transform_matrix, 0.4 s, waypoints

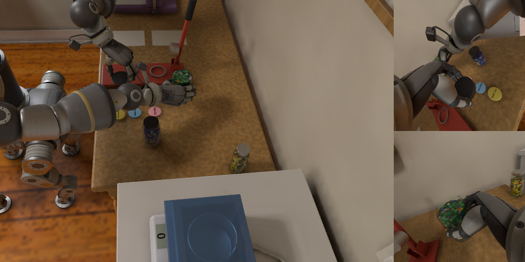R 697 -229 127, 35 82 -45, 92 -39 0, 58, tips 13 5 105, 17 75 105, 3 77 105, -11 73 102, -23 72 92. L 519 -210 146, 0 -1 -100, -89 46 -1, 47, tips 12 -5 105, 20 -65 105, 5 -65 105, -8 -34 48, -18 -34 43. Camera 588 -944 835, 15 59 -79, 99 -13 9
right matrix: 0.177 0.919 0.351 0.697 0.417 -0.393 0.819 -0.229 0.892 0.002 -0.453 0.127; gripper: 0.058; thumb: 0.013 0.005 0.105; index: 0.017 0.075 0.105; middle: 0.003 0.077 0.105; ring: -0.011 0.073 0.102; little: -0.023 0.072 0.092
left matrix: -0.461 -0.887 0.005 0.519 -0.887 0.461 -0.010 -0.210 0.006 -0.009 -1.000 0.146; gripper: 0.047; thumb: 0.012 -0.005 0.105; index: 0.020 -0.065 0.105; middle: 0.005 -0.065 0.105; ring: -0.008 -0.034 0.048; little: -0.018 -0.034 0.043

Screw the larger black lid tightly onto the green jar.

right matrix: 0.130 0.959 0.251 0.622 0.437 -0.282 0.854 -0.156 0.890 -0.001 -0.456 0.128; gripper: 0.043; thumb: 0.015 0.044 0.095; index: 0.017 0.055 0.104; middle: 0.003 0.064 0.104; ring: -0.010 0.068 0.101
left matrix: 0.200 -0.980 -0.001 0.538 -0.980 -0.200 0.000 -0.142 0.000 0.001 -1.000 0.179; gripper: 0.032; thumb: 0.015 -0.043 0.096; index: 0.018 -0.045 0.100; middle: 0.005 -0.047 0.099; ring: -0.008 -0.034 0.047
